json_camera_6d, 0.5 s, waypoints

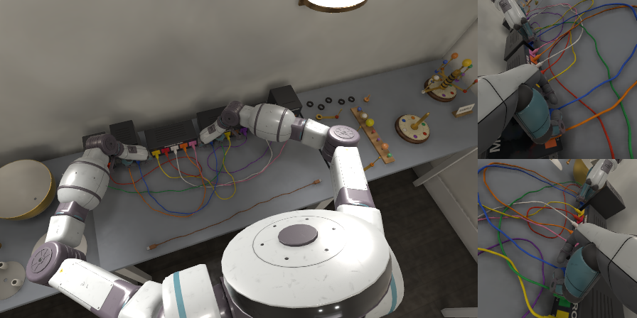R -128 -70 1415, 0 33 95, -96 25 -9, 5, tips 24 40 133, 26 77 136, 9 54 93. L -458 23 1340, -24 39 89, -90 26 -36, 5, tips 24 -40 133, 26 -76 135, 9 -54 93. Base. Camera 1269, 7 -47 -88
{"right": {"position": [-0.128, -0.070, 1.415], "rotation": [0.267, 0.911, -0.314, -0.964, 0.252, -0.089], "gripper": 0.005, "thumb": [0.024, 0.040, 0.133], "index": [0.026, 0.077, 0.136], "middle": [0.009, 0.054, 0.093]}, "left": {"position": [-0.458, 0.023, 1.340], "rotation": [0.371, 0.884, -0.285, -0.897, 0.262, -0.356], "gripper": 0.005, "thumb": [0.024, -0.040, 0.133], "index": [0.026, -0.076, 0.135], "middle": [0.009, -0.054, 0.093]}, "base": [0.000, 0.000, 0.000]}

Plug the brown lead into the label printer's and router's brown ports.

{"right": {"position": [0.039, -0.009, 1.380], "rotation": [-0.268, 0.896, -0.353, -0.962, -0.230, 0.144], "gripper": 0.005, "thumb": [0.024, 0.040, 0.133], "index": [0.026, 0.077, 0.135], "middle": [0.009, 0.054, 0.093]}, "left": {"position": [-0.420, 0.128, 1.270], "rotation": [0.812, 0.577, -0.087, -0.533, 0.673, -0.512], "gripper": 0.005, "thumb": [0.024, -0.040, 0.133], "index": [0.026, -0.076, 0.135], "middle": [0.009, -0.054, 0.093]}, "base": [0.000, 0.000, 0.000]}
